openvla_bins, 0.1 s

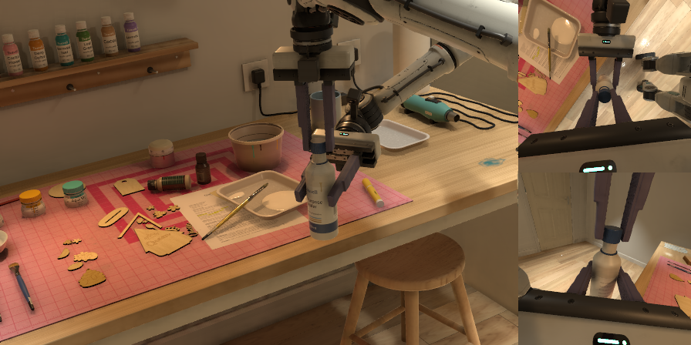R 101 40 1234, -42 61 -67, -88 -11 46, 51. L 103 -51 1215, 9 91 39, 95 4 -31, 29. Camera 678, -9 -91 -40

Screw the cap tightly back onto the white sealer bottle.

128 128 128 128 128 128 90 128 130 129 128 128 128 46
